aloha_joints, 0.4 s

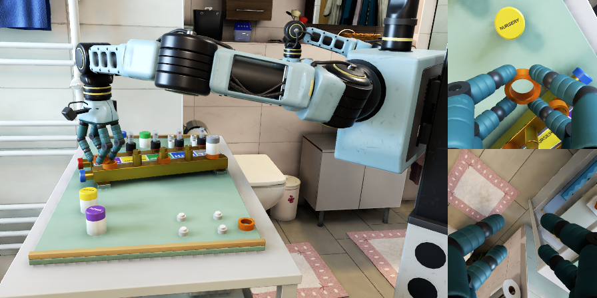R joints 96 63 -80 99 -85 104 127, 473 -309 188, 0 0 -100, -1 100 0, 34, tips 18 -25 131, 19 25 131, -19 25 131, -19 -24 131. L joints 109 54 -115 69 -76 86 19, 552 408 124, 0 0 -100, 99 13 0, 11, tips 19 14 130, 19 -14 130, -19 -13 130, -19 13 130. Torso joints 663. Base. Camera -203 913 432, 59 -75 -31, -78 -62 4
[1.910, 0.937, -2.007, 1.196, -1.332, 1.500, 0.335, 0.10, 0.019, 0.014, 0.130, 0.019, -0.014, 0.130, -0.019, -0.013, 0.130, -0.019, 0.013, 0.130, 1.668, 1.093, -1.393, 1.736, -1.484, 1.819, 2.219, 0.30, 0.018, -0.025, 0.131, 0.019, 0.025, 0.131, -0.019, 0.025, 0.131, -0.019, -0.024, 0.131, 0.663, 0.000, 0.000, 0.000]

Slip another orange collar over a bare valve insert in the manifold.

[1.918, 0.718, -1.998, 1.180, -1.262, 1.492, 0.532, 0.00, 0.018, 0.006, 0.127, 0.019, 0.000, 0.124, -0.019, 0.000, 0.124, -0.019, 0.000, 0.124, 1.669, 1.093, -1.392, 1.736, -1.482, 1.820, 2.219, 0.30, 0.018, -0.025, 0.131, 0.019, 0.025, 0.131, -0.019, 0.024, 0.131, -0.019, -0.024, 0.131, 0.662, 0.000, 0.000, 0.000]
